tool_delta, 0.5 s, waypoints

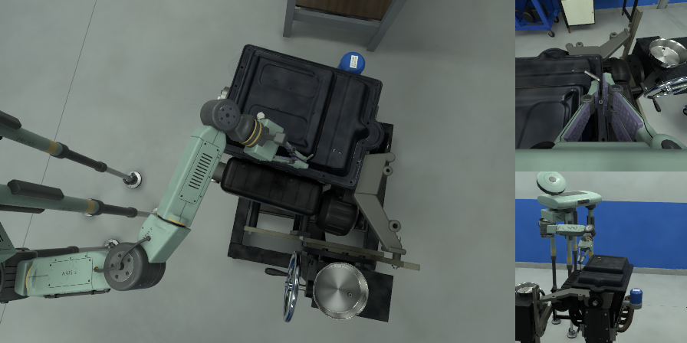R 103 852 173, 75 60 -28, -35 0 -94, 4. Camera 1885, 0 99 17, 100 0 0

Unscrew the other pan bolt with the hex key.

R497498498473500520496
